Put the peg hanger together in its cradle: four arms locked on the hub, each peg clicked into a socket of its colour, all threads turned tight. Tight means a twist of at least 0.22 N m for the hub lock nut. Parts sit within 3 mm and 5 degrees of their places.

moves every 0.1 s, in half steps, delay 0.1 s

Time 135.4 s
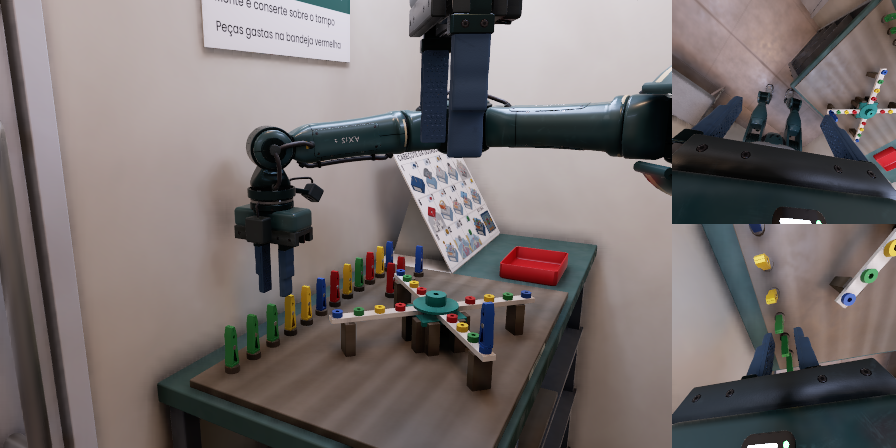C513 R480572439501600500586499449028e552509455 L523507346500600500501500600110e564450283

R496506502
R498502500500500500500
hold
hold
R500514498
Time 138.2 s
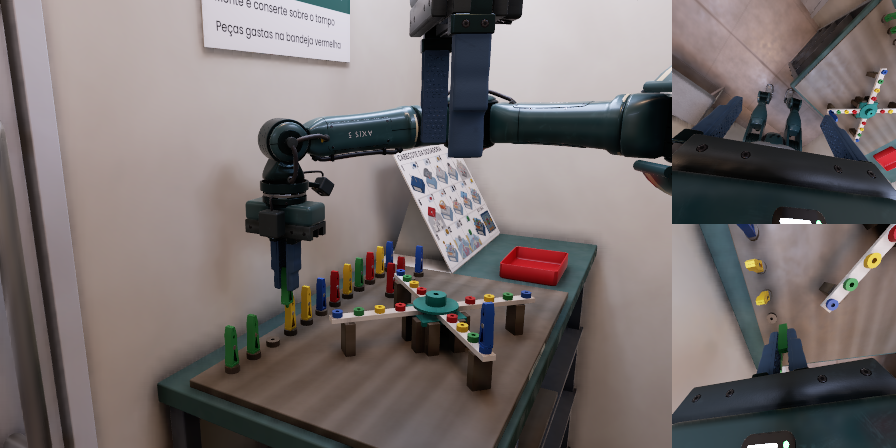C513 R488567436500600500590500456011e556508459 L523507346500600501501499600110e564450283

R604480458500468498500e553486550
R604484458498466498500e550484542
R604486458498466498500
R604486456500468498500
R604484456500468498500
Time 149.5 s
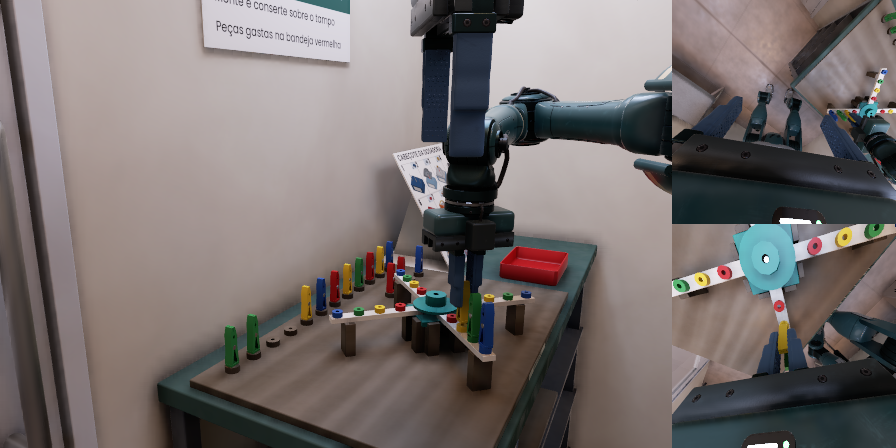C513 R548568418500600500598500522011e586508482 L523507346499600501501500600110e564450283

R500524500
R500528500
R500522500
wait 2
R500512500
R500502500500500500517
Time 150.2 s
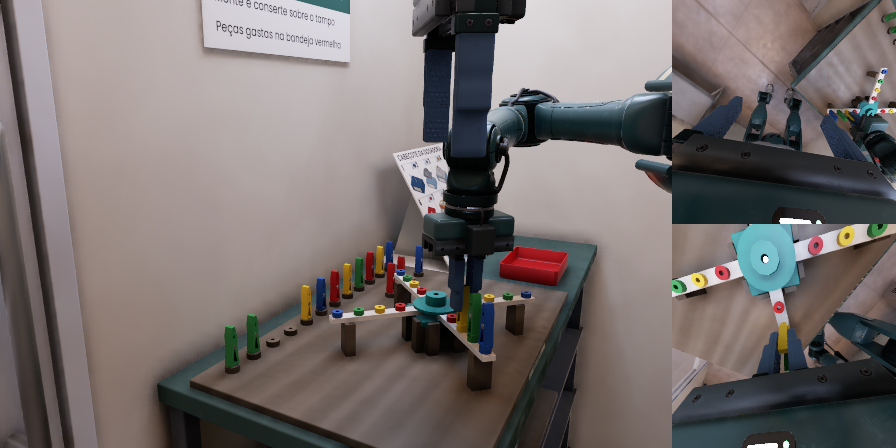C513 R548570418500600500598500522011e585508482 L523507346499600501501499600110e564450283

R500500500e500492500 Le500502500
hold
hold
R500496500
R500484500
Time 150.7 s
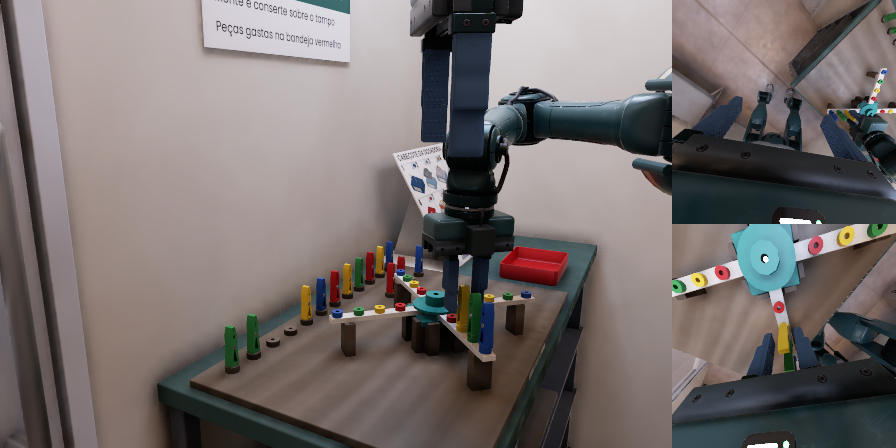C513 R548570418500600500598500522028e585507482 L523507346500600500501500600110e564450283

R500464500
R498434504500502500500
R496418516500506500500
R488442549500514500500
R480480584500524498500
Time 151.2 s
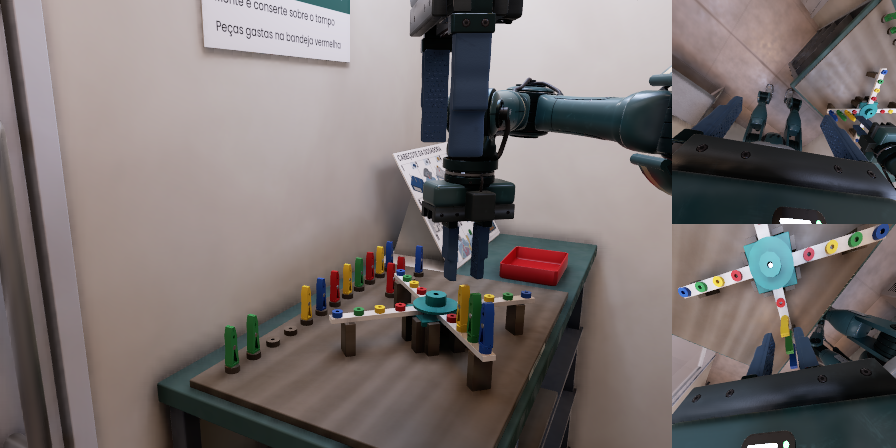C513 R547557420500600500598500520028e587504482 L523507346500600500501500600110e564450283

R476510602500530498500
R476528604500532500500
R476534604500532500500
R476534604502532500500
R476534604502532500500
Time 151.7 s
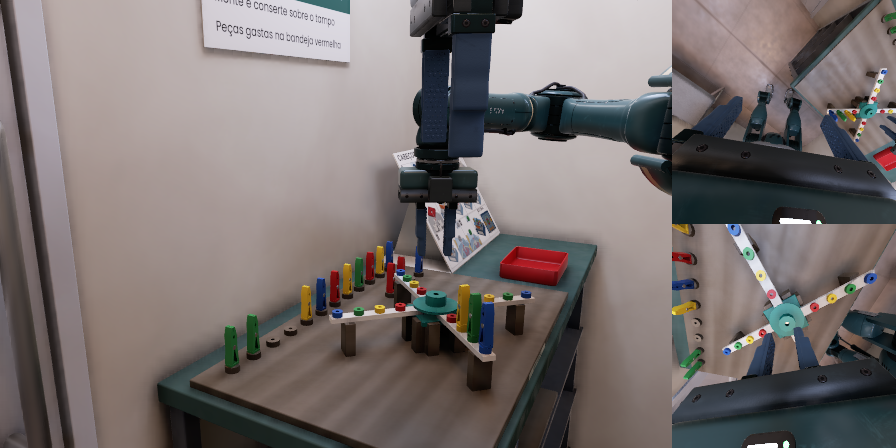C513 R541558445501600500600499493028e602507487 L523507346500600501501499600110e564450283

R476534604500532500500
R476534604500532500500
R476534604502530500500
R474532600502530500500
R477530592502528500500
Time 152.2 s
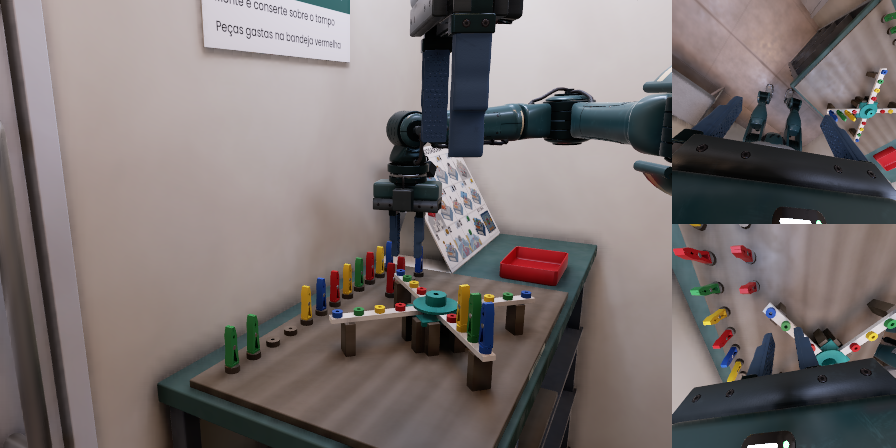C513 R535568474501600500593499464028e607508488 L523507346500600501501499600110e564450283

R482522566502520502500
R487514541500512502500
R494506517500506500500
hold
hold
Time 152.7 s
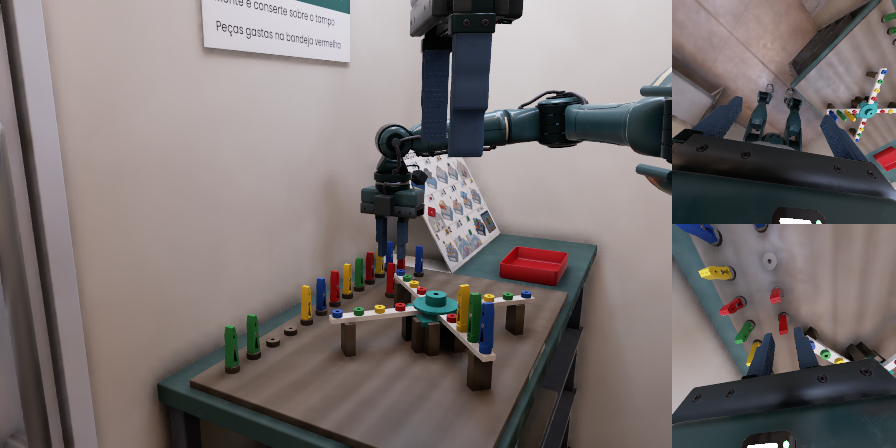C513 R531573490501600499586499448028e604509487 L523507346500600500501500600110e564450283

hold
hold
R500514500
R500530500500496500500
R500542500
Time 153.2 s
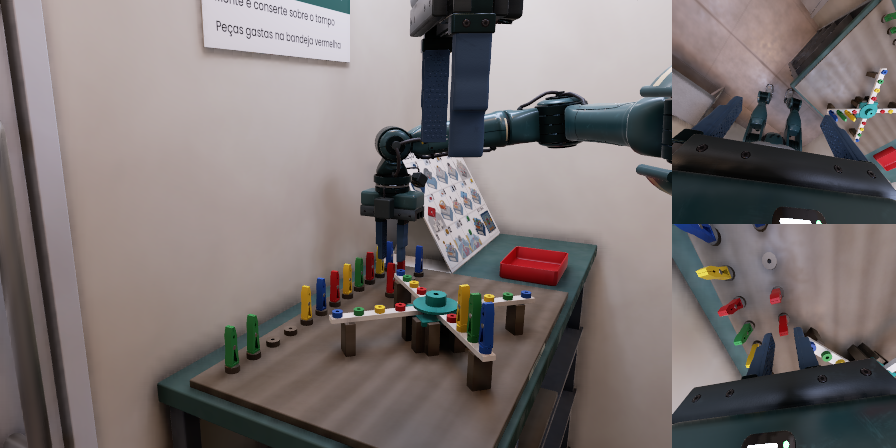C513 R531575490501600500586499449028e604509487 L523507346500600500501500600110e564450283

R500544500
R500536500
R500524500
R500510500
hold
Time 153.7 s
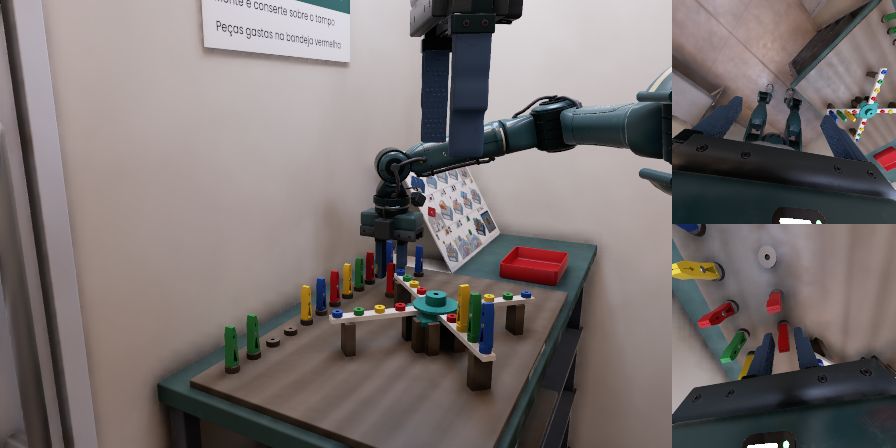C513 R531584490501600500587499450028e602511487 L523507346500600500501500600110e564450283

R500500500
R500500500500500502472
hold
R500500500500500500500
hold
hold
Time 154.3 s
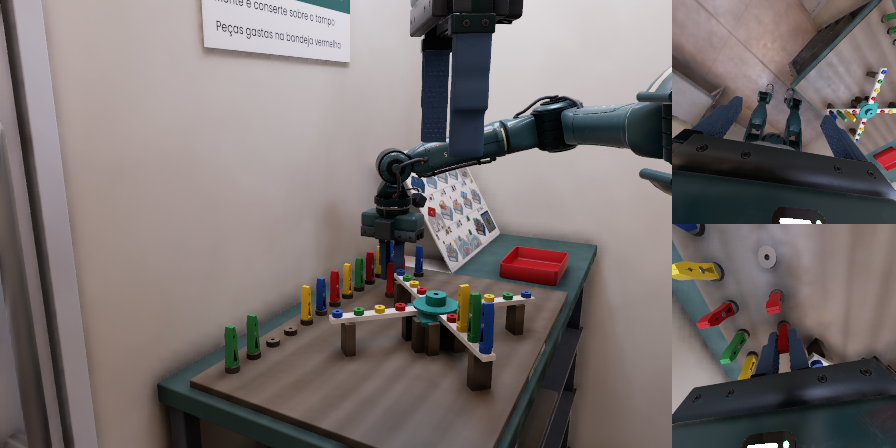C513 R531584490501600500587499450012e602511487 L523507346500600500501500600110e564450283

hold
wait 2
R500482500
R500460498
R503432490500498500500
R505412478500492500500
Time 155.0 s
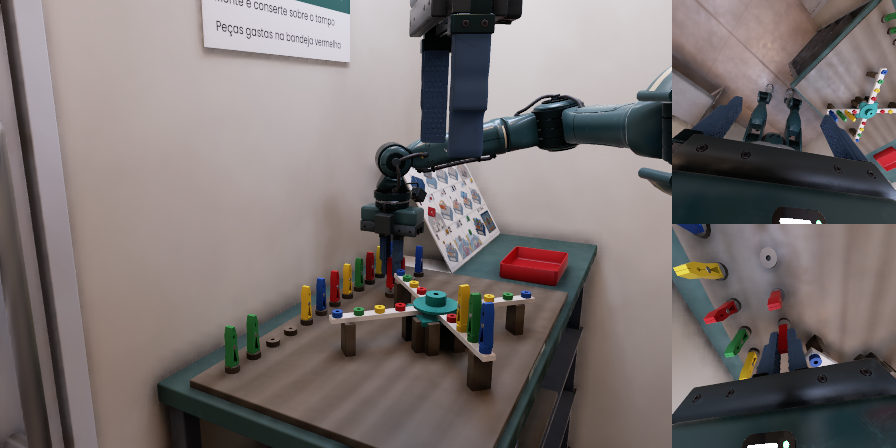C513 R531580490501600500587499450011e603510487 L523507346500600500501500600110e564450283

R512422445500482500500
R520446410500470498500
R527466392500464498500
R527476386500462500500
R527482384498460500500
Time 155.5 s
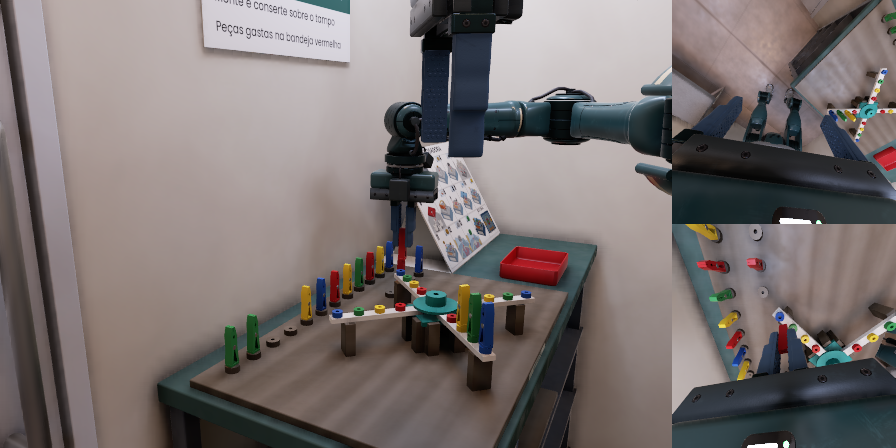C513 R535562472501600501595500469011e607508488 L523507346500600500501500600110e564450283

R525482384498460498500
R526482382498462498500
R525482384498462500500e457492493 Le500500500
R527492390498464500500e449490488
R523504402500468500500
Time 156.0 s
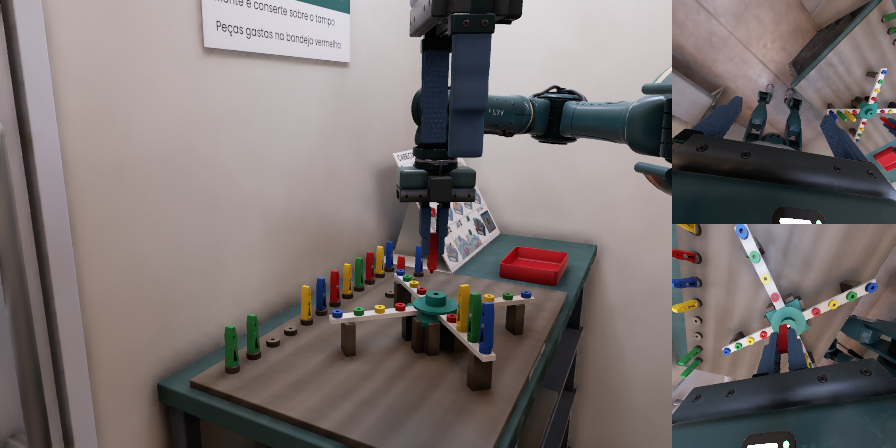C513 R542557441500600501600500505011e600507486 L523507346500600500501500600110e564450283

R516526435500478498500
R507540473498490498500
R503536492
R500522498
R500510500
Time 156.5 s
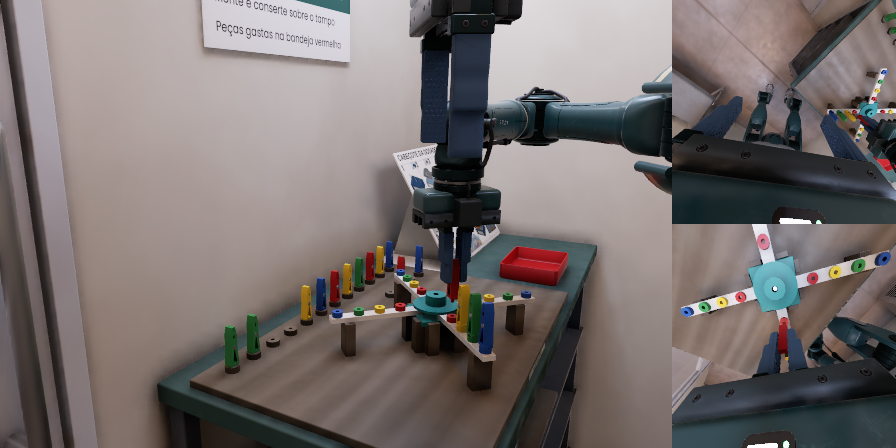C513 R546563427501600501598499522011e592508484 L523507346500600500501500600110e564450283

hold
hold
hold
hold
R500508500
R500516500
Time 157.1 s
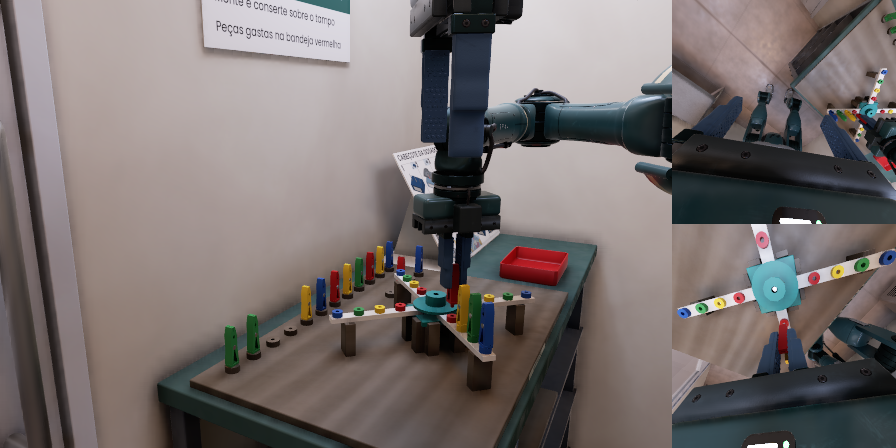C513 R546565427501600500598499522011e592509484 L523507346500600500501500600110e564450283

R500514500
R500510498
R500508498
R500506500
R500508500
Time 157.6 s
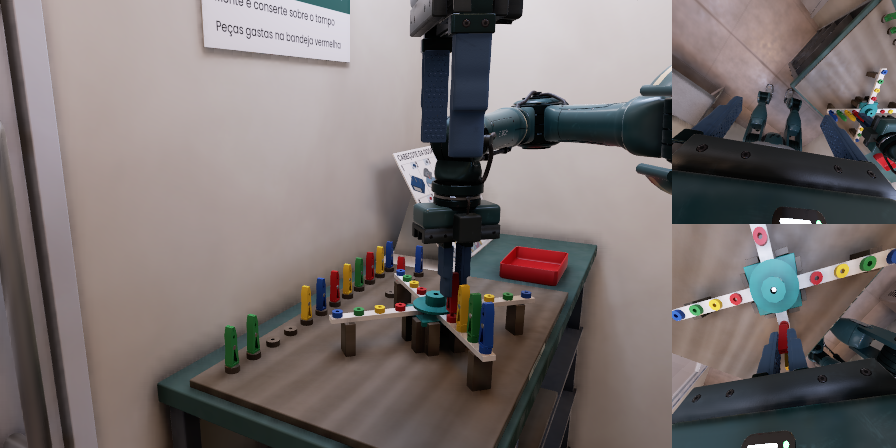C513 R546568427501600500598499522011e592510484 L523507346500600500501500600110e564450283

R500512500
R500516500
R500520500
R500524502
R500526502
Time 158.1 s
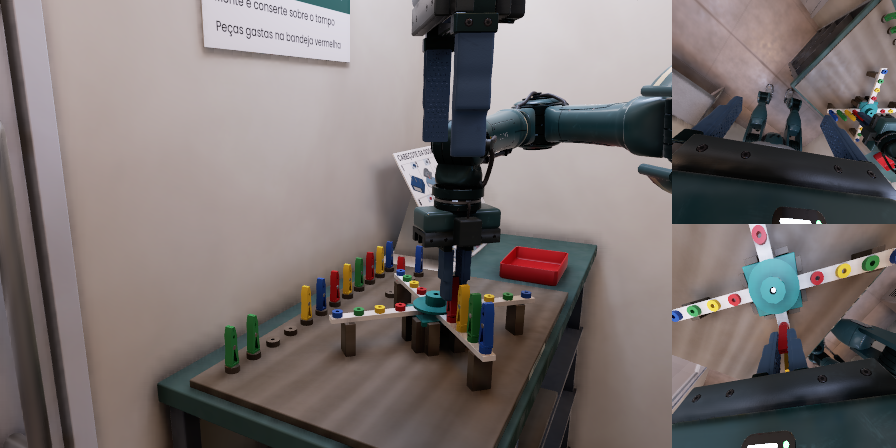C513 R546569427501600501598499522011e592510484 L523507346499600501501499600110e564450283

R500524502500500500500
hold
hold
R500512500
R500502502500500500517
R500500500
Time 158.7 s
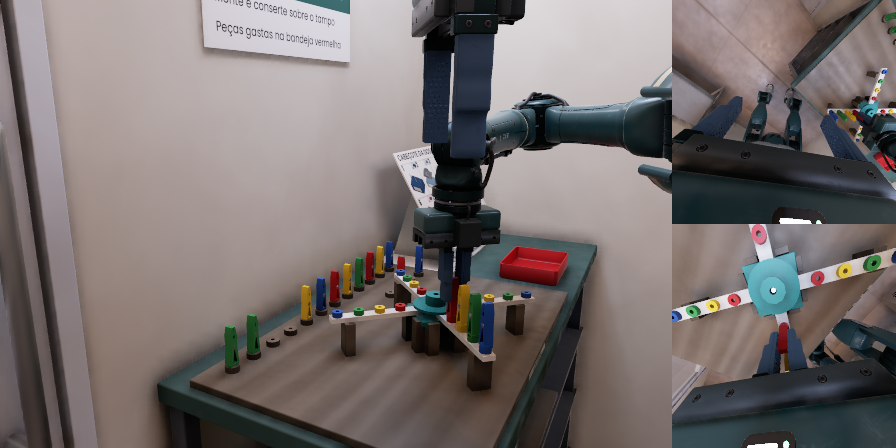C513 R546569427501600500598499522012e592510484 L523507346500600500501500600110e564450283

hold
hold
R500496500
R498484502
R498466502
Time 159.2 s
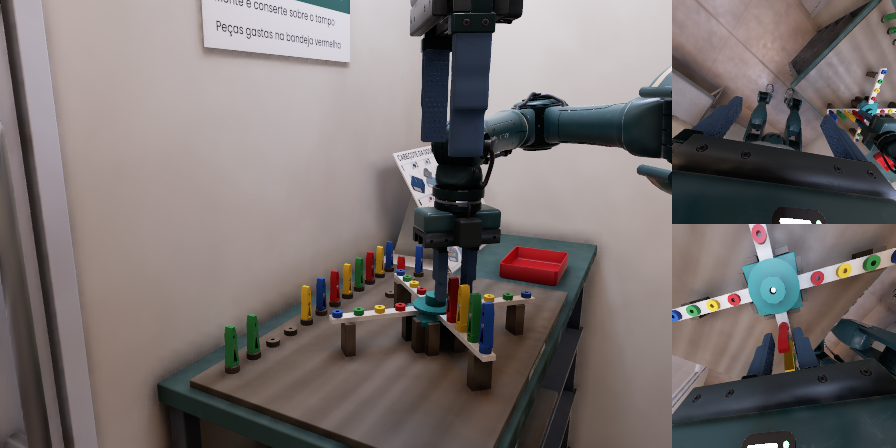C513 R546569427501600500598499522028e592510484 L523507346500600500501500600110e564450283

R499438510500502500500
R497422524500506500500
R493448558500518500500
R490488589500528498500
R488516607500532498500
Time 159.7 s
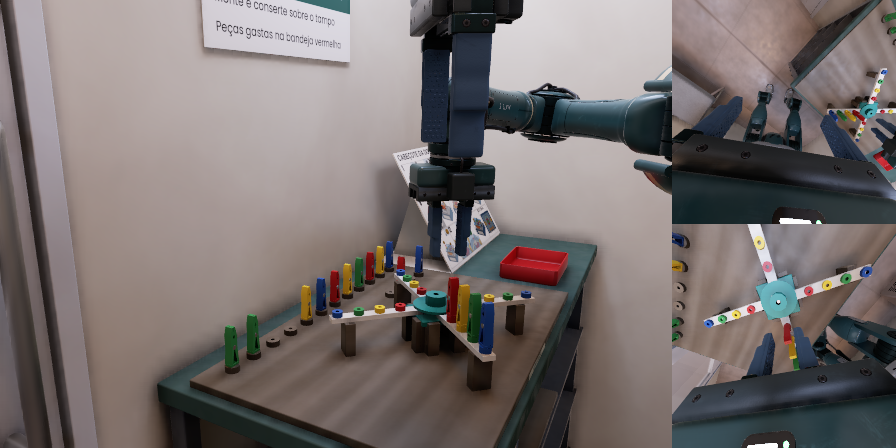C513 R544555436500600500599500512028e596507486 L523507346500600501501499600110e564450283

R487526609500532500500
R488528607502532500500
R488528607502532500500
R488530607500530500500
R486528607500532502500
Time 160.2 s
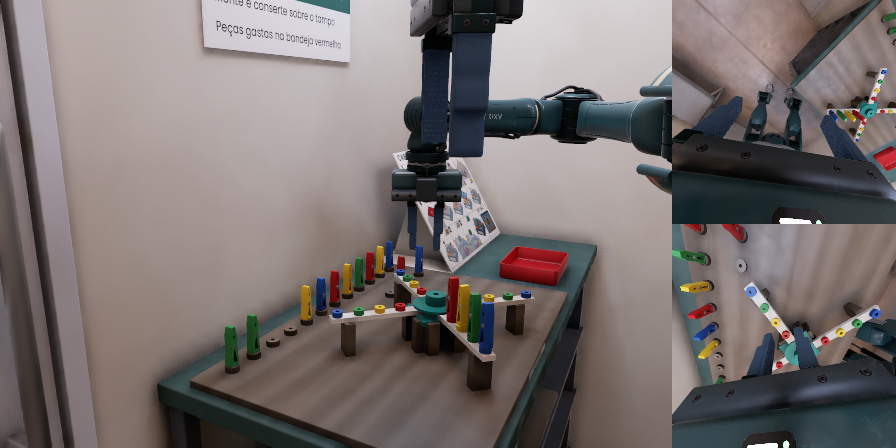C513 R541562465501600500598499482028e610508488 L523507346500600501501499600110e564450283

R486528607502532500500
R486528605502532500500
R486528601502530500500
R487526593502526500500
R491524563500518502500
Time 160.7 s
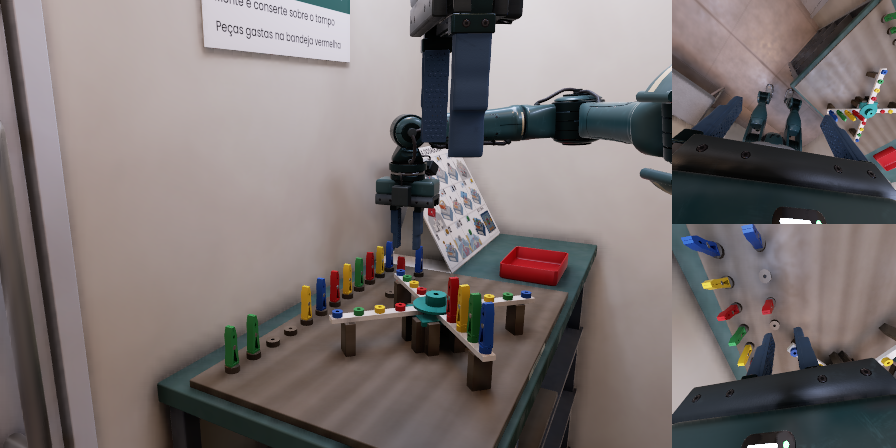C513 R538569494501600500589499454028e611508488 L523507346500600501501500600110e564450283

R495520530500510502500
R497512508
R498504500502500500500
hold
hold
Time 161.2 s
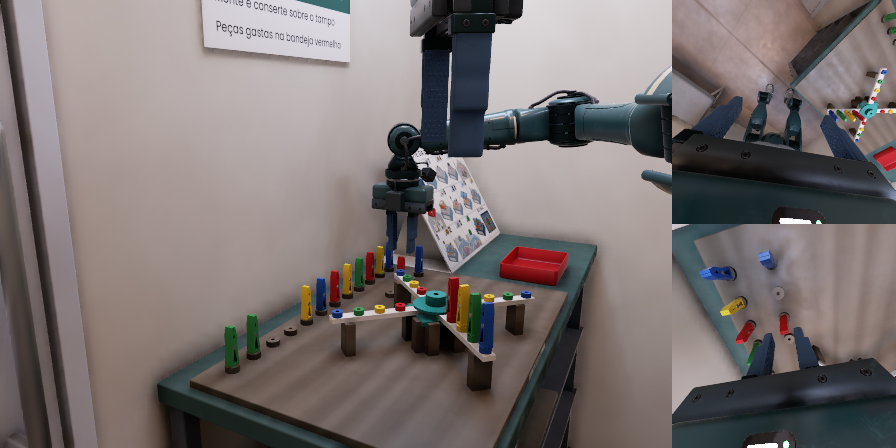C513 R537573500501600500586500448028e609509488 L523507346500600500501500600110e564450283

hold
hold
hold
R500500498
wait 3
R500516500
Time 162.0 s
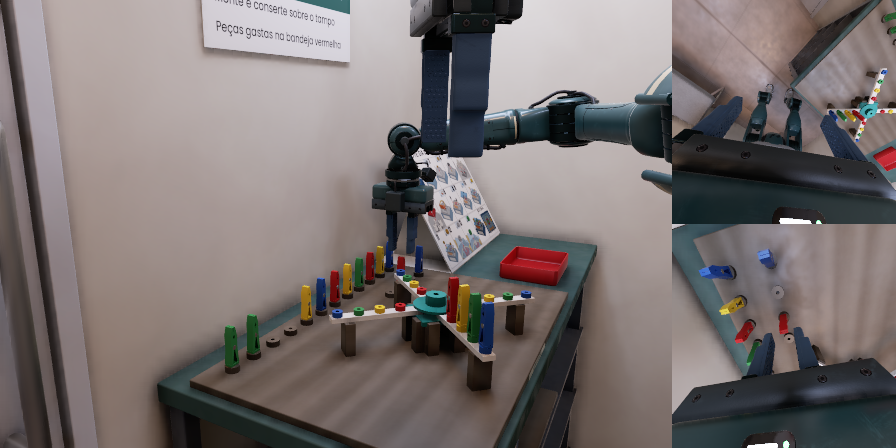C513 R537573500501600500586500448028e609509488 L523507346500600500501500600110e564450283

R500530500500502500500
R500542500
R500544500
R500536500
R500524500
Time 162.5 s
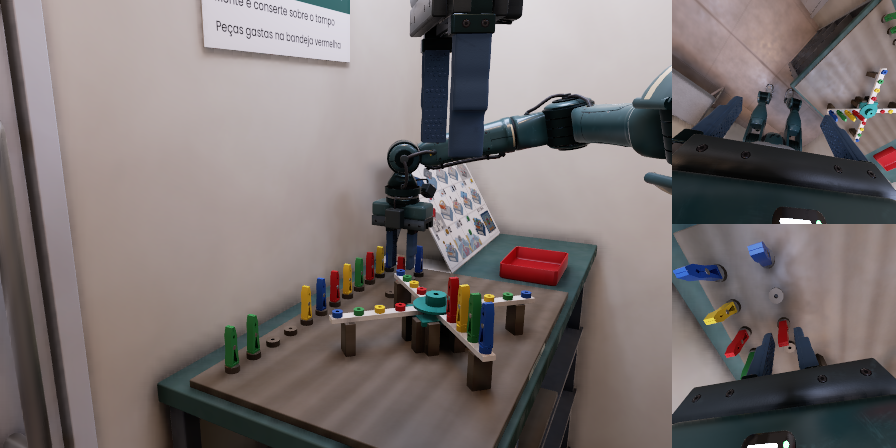C513 R537582500501600500585500448028e608510488 L523507346500600500501500600110e564450283

R500512500
hold
hold
R500498500500500500472
hold
hold
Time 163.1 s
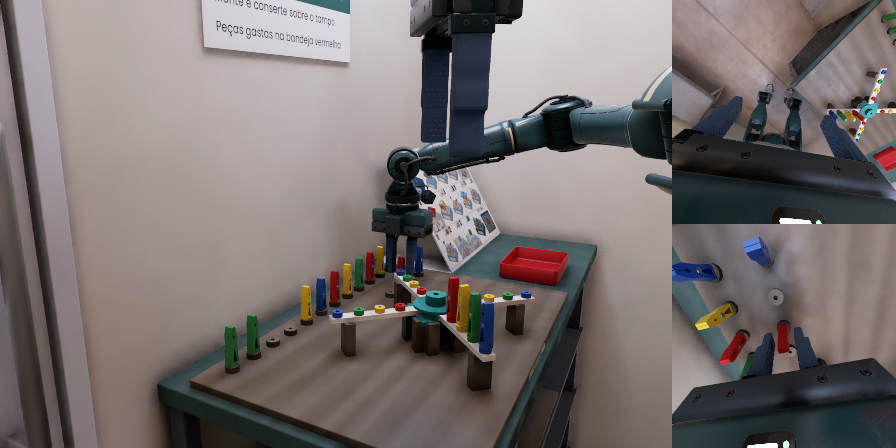C513 R537584500501600500585500448026e607511488 L523507346500600500501500600110e564450283

hold
hold
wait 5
R500500502
hold
hold
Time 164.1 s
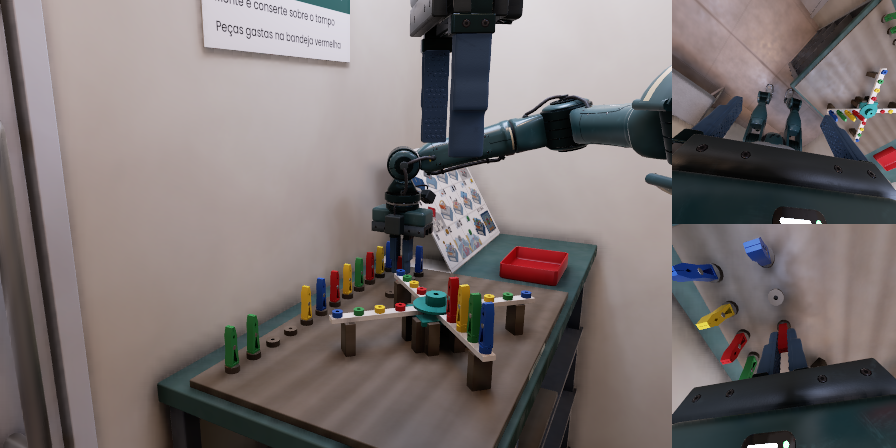C513 R537584500501600500585499448011e607511488 L523507346500600500501500600110e564450283

R500484500500498500500
R503468494500492500500
R509466475500472500500
R515472457500450500500
R520476448500438500500
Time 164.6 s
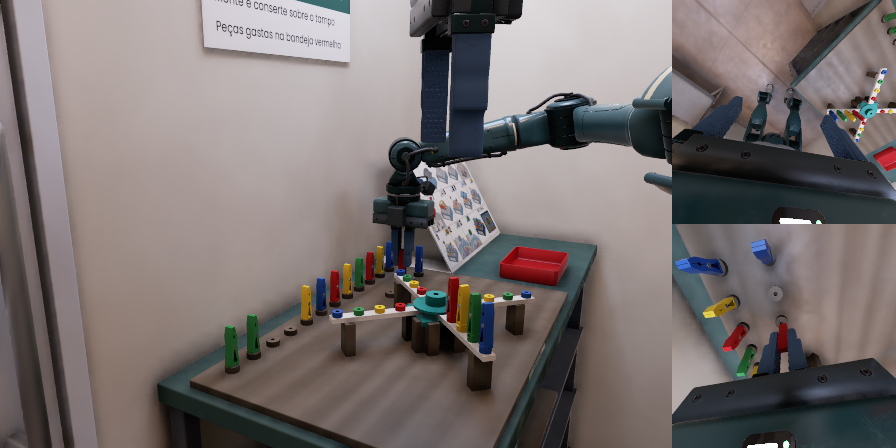C513 R538579498501600500590500456011e609510488 L523507346500600500501500600110e564450283

R521478444500434500500
R519478444500434498500
R519478444500434498500
R519478444498434500500
R521476444498434500500
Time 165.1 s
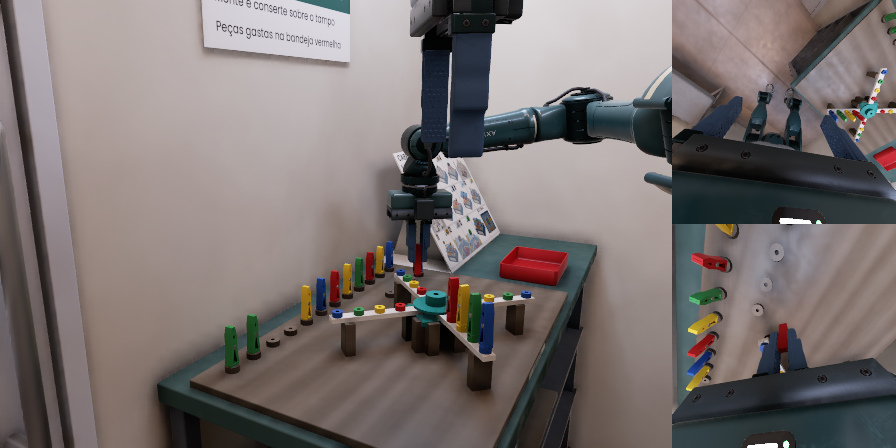C513 R543572483501600501599499517011e616508488 L523507346500600500501500600110e564450283

R521476444500432498500
R521478444500432498500
R521478444498434500500
R519478444498434500500
R519478444500434500500
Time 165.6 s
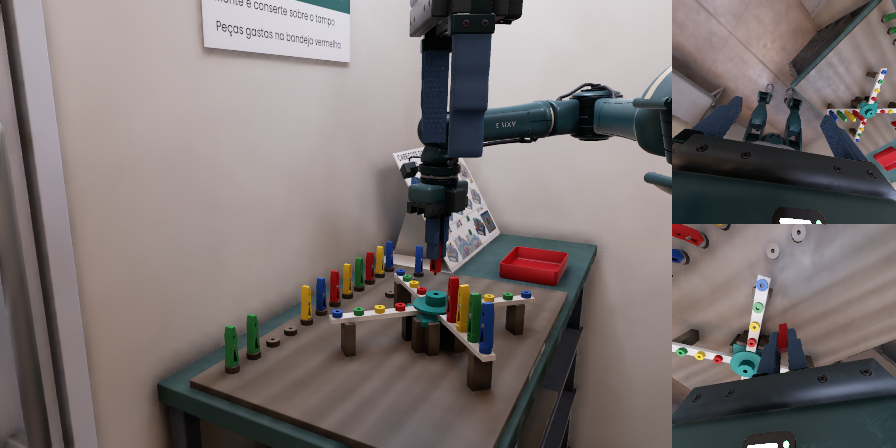C513 R549566467501600501569499572011e619506488 L523507346500600500501500600110e564450283

R519478444500434500500
R521476444500434498500
R521478444498434498500
R518482446498436500500
R518488450500440500500
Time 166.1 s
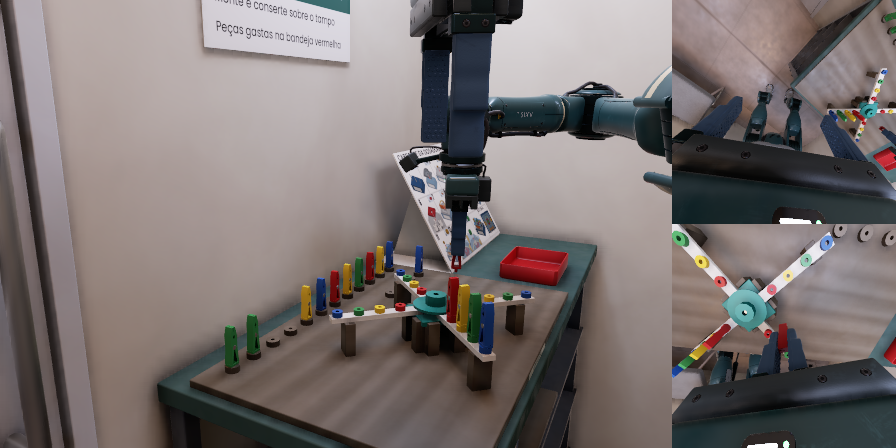C513 R554560452501600501512499599011e618506488 L523507346500600500501500600110e564450283

R512510463500456500500
R506532479500476500500
R503532492500490498500
R500520498
R500510500
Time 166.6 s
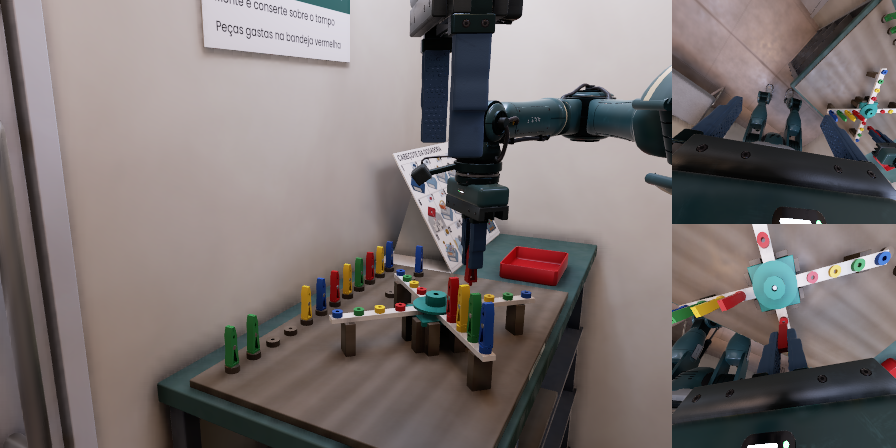C513 R557563444501600501477499597011e615507488 L523507346500600500501500600110e564450283

hold
hold
hold
hold
R500508500
R500514500500498502500
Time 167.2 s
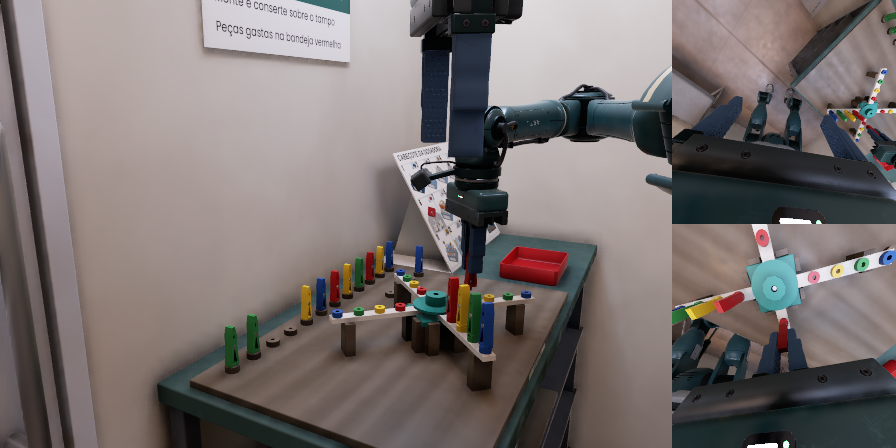C513 R557564444501600501478499597011e615507488 L523507346500600500501500600110e564450283

R500514500
R500510500
R500506500
R500506500
R500508500
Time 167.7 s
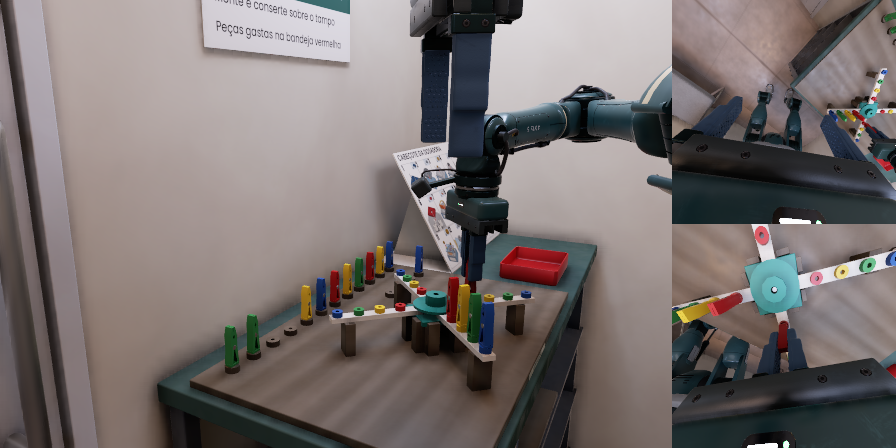C513 R557567444500600501477499597011e615507488 L523507346500600500501500600110e564450283

R500512500
R500516502
R500524502498500498500
R500530502
R500536502
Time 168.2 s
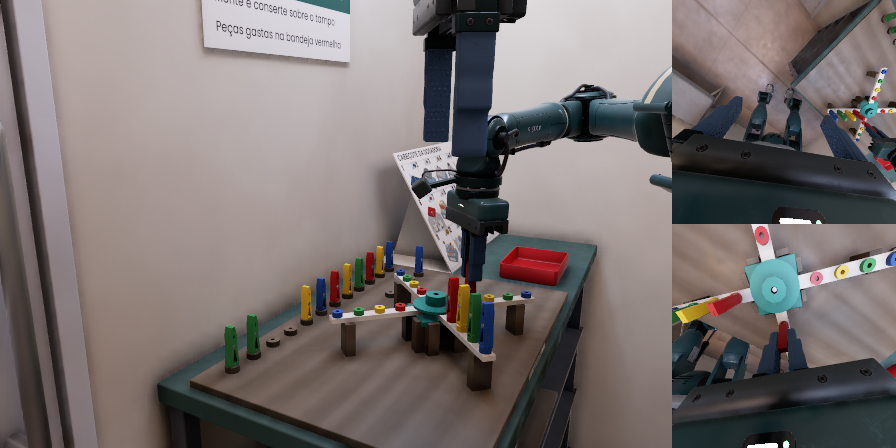C513 R557568444500600501477499597011e616507488 L524507346499600501501499600110e564450283

hold
R502536502
hold
hold
R502528502
R502520502
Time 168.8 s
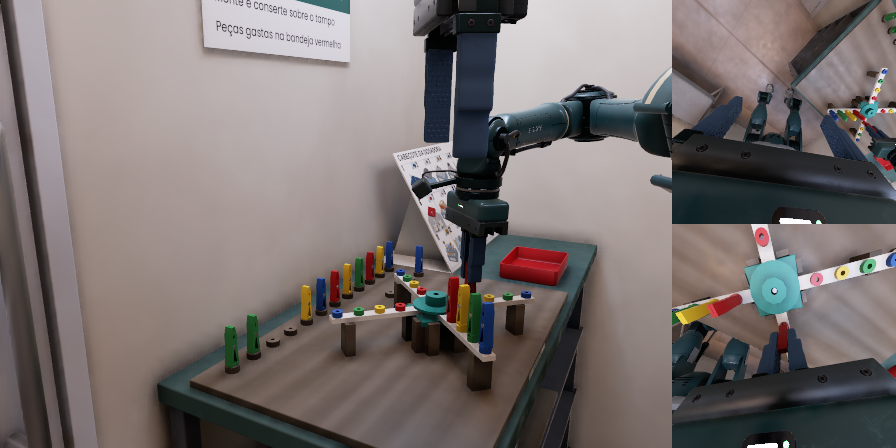C513 R557568443499600501477499597011e616507488 L524507346499600501501499600110e564450283

R502504502
R502488500
R502480500
R502480500
R500490500
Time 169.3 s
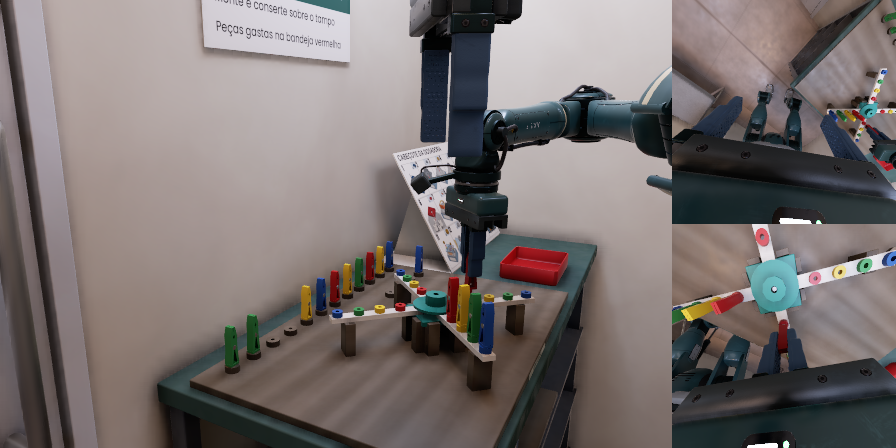C513 R557565444501600501477499597011e616507488 L523507346500600500501500600110e564450283

hold
hold
hold
R500506500
R500514500
R500514500
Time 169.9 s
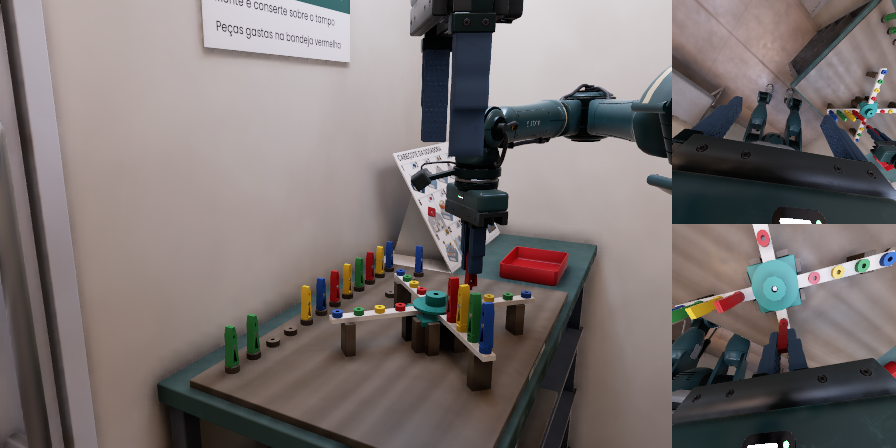C513 R557565444501600501477499597011e616507488 L523507346500600500501500600110e564450283

R500510500
R500508500
R500508500
R500510500
R500510500
